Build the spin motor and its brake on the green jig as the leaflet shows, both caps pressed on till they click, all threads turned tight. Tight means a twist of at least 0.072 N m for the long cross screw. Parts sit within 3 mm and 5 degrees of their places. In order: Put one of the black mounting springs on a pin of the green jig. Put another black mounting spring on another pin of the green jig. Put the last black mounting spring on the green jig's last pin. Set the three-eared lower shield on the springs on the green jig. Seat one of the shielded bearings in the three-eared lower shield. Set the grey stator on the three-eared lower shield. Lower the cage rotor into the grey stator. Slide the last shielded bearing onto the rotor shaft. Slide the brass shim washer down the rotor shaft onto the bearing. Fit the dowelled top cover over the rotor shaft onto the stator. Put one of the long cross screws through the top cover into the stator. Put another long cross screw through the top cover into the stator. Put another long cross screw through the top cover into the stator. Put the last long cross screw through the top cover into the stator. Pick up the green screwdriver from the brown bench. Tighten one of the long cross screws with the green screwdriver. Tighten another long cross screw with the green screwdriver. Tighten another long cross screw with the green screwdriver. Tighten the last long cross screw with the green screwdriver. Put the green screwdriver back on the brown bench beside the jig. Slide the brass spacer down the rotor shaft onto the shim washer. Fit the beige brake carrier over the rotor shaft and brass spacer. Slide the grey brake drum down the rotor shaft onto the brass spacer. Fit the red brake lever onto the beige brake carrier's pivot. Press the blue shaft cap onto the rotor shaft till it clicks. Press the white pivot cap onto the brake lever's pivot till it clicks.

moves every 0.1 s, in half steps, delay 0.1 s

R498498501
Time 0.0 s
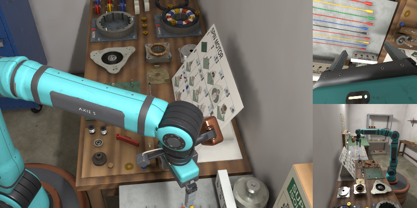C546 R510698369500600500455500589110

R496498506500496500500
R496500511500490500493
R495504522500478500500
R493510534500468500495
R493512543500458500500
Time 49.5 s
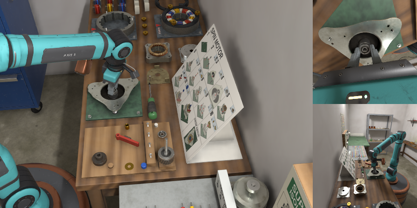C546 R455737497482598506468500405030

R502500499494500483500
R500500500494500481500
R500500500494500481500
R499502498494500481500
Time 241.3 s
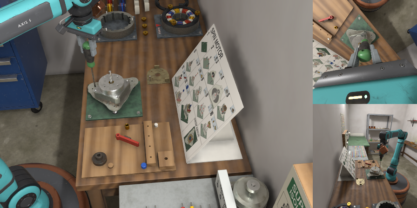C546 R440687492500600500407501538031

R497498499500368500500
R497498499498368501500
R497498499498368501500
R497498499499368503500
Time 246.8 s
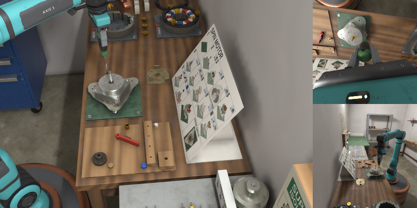C546 R449691512500600500468500595031

R499500498499638498500
R497500497501638497500
R497500497501638497500
R497500499501636497500
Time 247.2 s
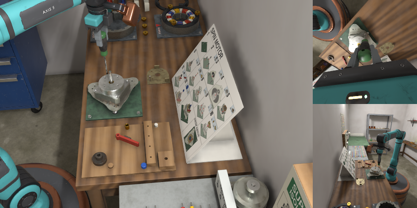C546 R449691512500600500547500588031

R499500498500636500500
R500500500500638500500
R498500501500638500500
R498500501499638498500
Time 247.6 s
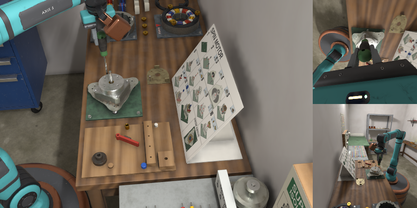C546 R449691512500600500597500526031

R498500501499630498500
R499500498502592499500
R499500498502550499500
hold
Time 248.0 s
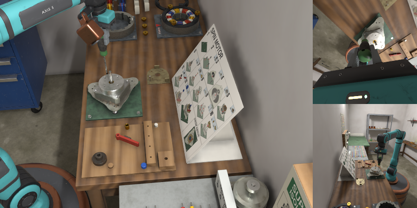C546 R449691512500600500589500454031

hold
hold
hold
R499490498499484498500
R499482498499462498500
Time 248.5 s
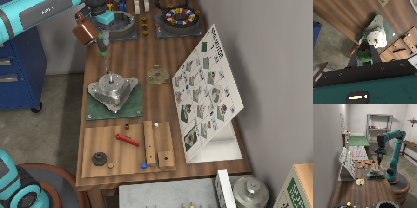C546 R449691512500600500585500447031

R499482498499426498500
R498488496499396498500
R500494496500376500500
R501496497500368500500
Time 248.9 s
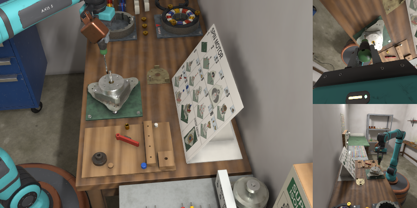C546 R449689512500600500598500480031

R501498497500364500500
R501498497501364497500
R499498498501364497500
R499498498501364497500
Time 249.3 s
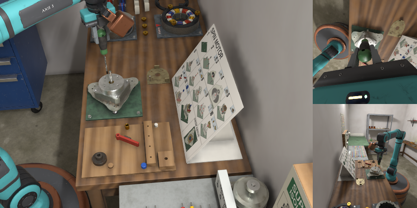C546 R449689512500600500583500556031

R500498500500364500500
R500498500500364500500
R500498500500364500500
R500498500500364500500
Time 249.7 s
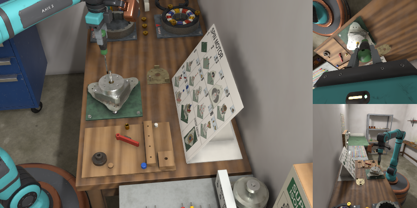C546 R449689512500600500517500599031

R500498500500364500500
R500498500500364500500
R498498501500364500500
R497498499500364500500
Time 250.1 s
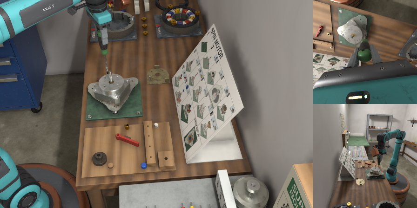C546 R450689512501600500440501580031

R497498499500364500500
R497498499500364500500
R497498499500364500500
R497498499500364500500
